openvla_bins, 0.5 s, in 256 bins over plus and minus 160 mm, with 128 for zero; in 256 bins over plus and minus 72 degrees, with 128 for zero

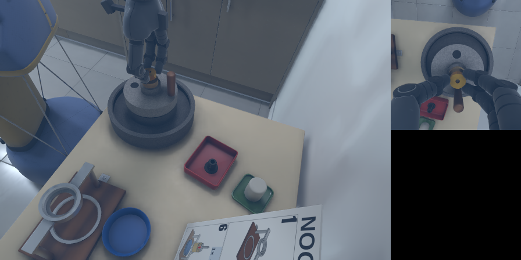R -112 -143 600, -8 60 80, 33 -74 59, 21, tips 0 -21 176, 15 22 178, -15 22 178. Camera 577, 8 -60 -80

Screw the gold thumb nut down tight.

127 128 128 124 157 167 43 128 119 130 128 136 130 128 137 130
